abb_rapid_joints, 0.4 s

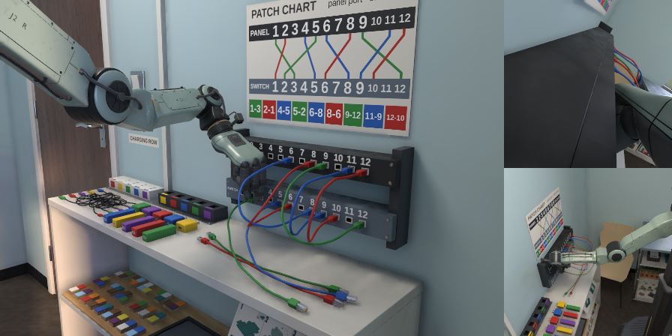R joints -89 48 43 -38 -99 109, 226 667 128, 6 10 -99, 93 -37 2, 1, tips 21 42 149, 21 70 150, 8 54 76, -14 51 68. Torso joints 704. Base. Camera 698 -254 411, -45 87 -20, 89 45 0
MoveAbsJ [-89.1,48.4,43.4,-38.2,-99.0,109.0], vmax, fine, tool0;
g_MoveTo 0.7;
Set_thumb [20.5,42.3,148.8];
Set_index [21.5,70.3,149.9];
Set_middle [8.1,53.9,75.7];
Set_ring [-13.7,51.4,67.6];
Set_torso [704.3];
Set_base [0.0,0.0,0.0];

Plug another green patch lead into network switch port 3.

MoveAbsJ [-88.9,50.6,39.0,-38.0,-97.5,110.6], vmax, fine, tool0;
g_MoveTo 0.0;
Set_thumb [21.6,54.3,144.8];
Set_index [22.8,58.5,146.0];
Set_middle [8.0,54.0,76.2];
Set_ring [-13.6,50.6,68.0];
